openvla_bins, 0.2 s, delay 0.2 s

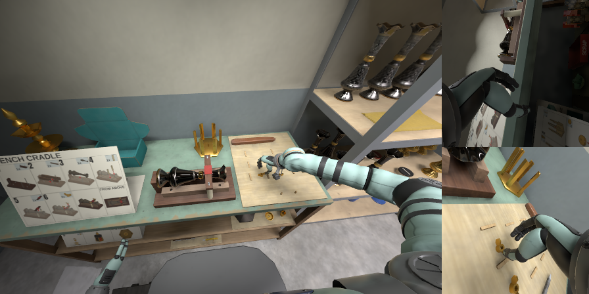R 207 111 720, -1 68 73, -53 -62 57, 29, tips 13 19 104, 18 60 105, 4 61 105. L -396 402 586, -32 -25 92, -53 84 4, 44, tips 13 -10 104, 17 -67 105, 3 -67 105. Base. Head -6 44. Camera 1463, 1 -68 -73

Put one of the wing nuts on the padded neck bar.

128 140 140 128 128 128 95 128 128 128 128 128 128 128 128 128 128 128 128 128 128 128 140 128 128 128 128 128 128 128 128 128 128 128 128 128 128
